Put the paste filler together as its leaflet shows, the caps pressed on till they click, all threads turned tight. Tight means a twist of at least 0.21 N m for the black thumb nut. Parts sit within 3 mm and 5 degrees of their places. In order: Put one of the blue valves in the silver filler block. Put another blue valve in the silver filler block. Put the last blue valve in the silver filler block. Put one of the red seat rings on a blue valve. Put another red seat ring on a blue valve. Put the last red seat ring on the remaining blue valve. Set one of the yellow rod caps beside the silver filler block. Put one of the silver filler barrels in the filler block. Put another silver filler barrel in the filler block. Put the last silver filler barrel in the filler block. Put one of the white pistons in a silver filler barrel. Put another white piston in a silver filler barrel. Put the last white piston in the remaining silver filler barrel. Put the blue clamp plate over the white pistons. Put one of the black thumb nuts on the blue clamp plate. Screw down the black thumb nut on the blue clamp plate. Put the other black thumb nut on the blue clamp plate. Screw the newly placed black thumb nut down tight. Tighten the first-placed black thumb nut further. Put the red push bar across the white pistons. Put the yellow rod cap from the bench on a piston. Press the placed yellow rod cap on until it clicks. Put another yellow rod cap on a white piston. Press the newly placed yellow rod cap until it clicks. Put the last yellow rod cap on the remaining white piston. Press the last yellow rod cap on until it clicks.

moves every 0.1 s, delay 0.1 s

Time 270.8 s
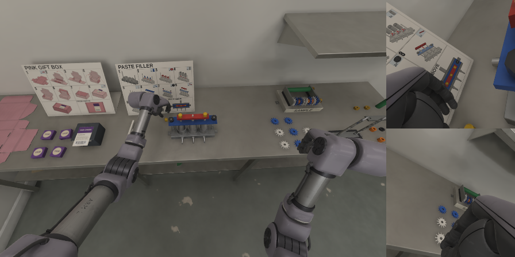C559 R600629306500600500531500595000t514539624i521549625m505549625r489541560l473538555e565638234 L458679384500600500439500421030t515475624i522431625m505431625r489460566l473463560e439628285 E518559

hold
hold
hold
L501509499
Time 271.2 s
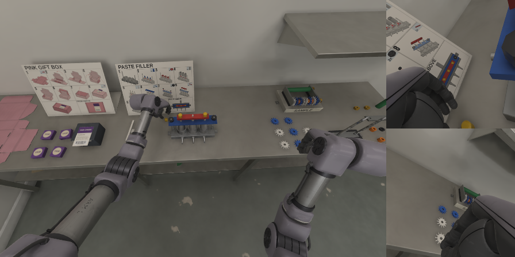C559 R600629306500600500531500595000t514539624i521549625m505549625r489541560l473538555e565638234 L458680384500600500439500420030t515475624i522431625m505431625r489460566l473463560e440628286 E518559

Rt500503499 L501517499
L500520499
L500517500t500498500i500502500m500502500
L500514500t500494500i500505500m500505500
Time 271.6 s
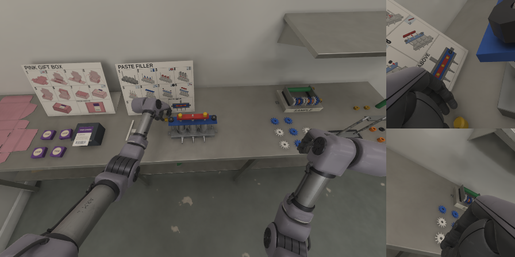C559 R600629306500600500531500595000t514539624i521549625m505549625r489541560l473538555e565638234 L458688384500600500439500420028t515474624i522431625m505432625r489460566l473463560e441627286 E518559

L501510500m500505500
Rt501503499m500500499 L500506500t500495500i500505500m500505500
L500502500t500496500i500505500m500505500
Lt500496500i500505500m500505500
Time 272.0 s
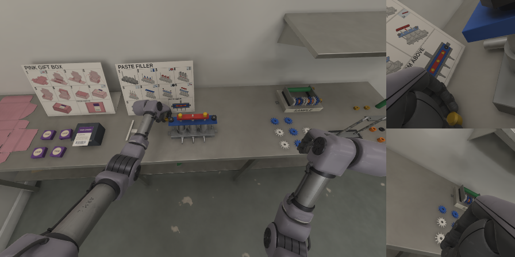C559 R600629306500600500531500595000t514539624i521549625m505549624r489541560l473538555e565638234 L459690383500600500439500421016t515469624i522437626m505438626r489460566l473463560e441627287 E518559

Lt500496500i499506500m500505500
Lt500499499i500502499m500501499
Lt501491497i500504498m500504498r500500499l500499499
Lt502483494i499507497m500506496r500500497l500500497
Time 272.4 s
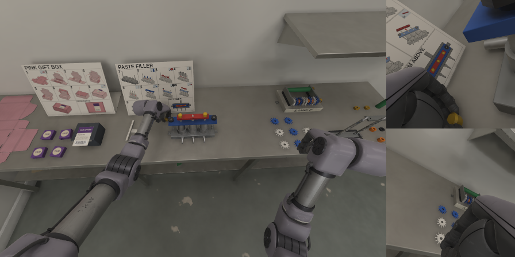C559 R600629306500600500531500595000t514539624i521549625m505549624r489541560l473538555e565638234 L459690383500600500439500421014t515469624i522439625m505440625r489460565l473463559e441627287 E518559

Lt502479493i499509497m500509496
L500496500r500500497l500500497
L500491500t502482494i499510497r500500497l500500498
L500484500l500500498
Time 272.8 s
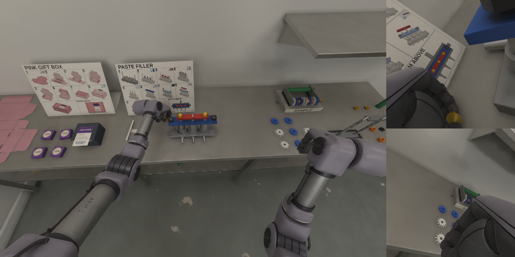C559 R600629306500600500531500595000t514539624i521549625m505549624r489541560l473538555e565638234 L459688383500600500439500420012t515466624i522439625m505440625r489460562l473462556e441627286 E518559

Ri500503500 L500480500r500500497l500500498
Ri500503500 L500485500
Ri500503500 Lr500499497l500499498
Ri500502500
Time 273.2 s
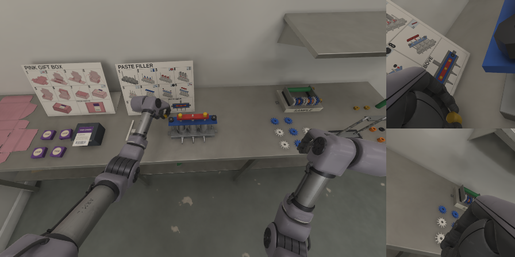C559 R600629306500600500531500595000t514539624i521549625m505549624r489541560l473538555e565638234 L459683383500600500439500420012t515467624i522440625m505440625r488459558l473462553e440628285 E518559

Ri500502500 L500500500
Ri500502500 L500498500r500499498l500499498
L500491500
Ri500502500 L501483500
